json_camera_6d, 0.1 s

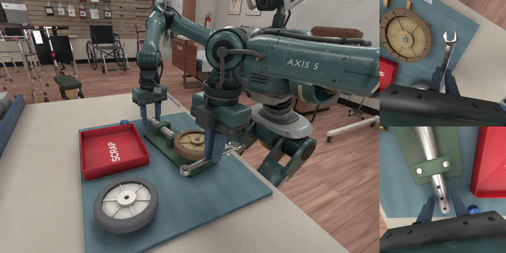R -140 -24 729, -5 87 48, -78 27 -57, 42. L 49 57 424, -6 87 49, 63 41 -66, 12. Base. Camera 382, 5 -87 -48
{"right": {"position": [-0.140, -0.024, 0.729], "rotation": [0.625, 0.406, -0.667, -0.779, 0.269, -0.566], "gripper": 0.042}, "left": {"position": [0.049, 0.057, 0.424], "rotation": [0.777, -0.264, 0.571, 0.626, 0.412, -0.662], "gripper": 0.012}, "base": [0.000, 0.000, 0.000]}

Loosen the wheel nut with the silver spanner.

{"right": {"position": [-0.139, -0.031, 0.724], "rotation": [0.625, 0.406, -0.667, -0.779, 0.269, -0.566], "gripper": 0.042}, "left": {"position": [0.070, 0.076, 0.429], "rotation": [0.880, -0.191, 0.435, 0.473, 0.448, -0.759], "gripper": 0.000}, "base": [0.000, 0.000, 0.000]}
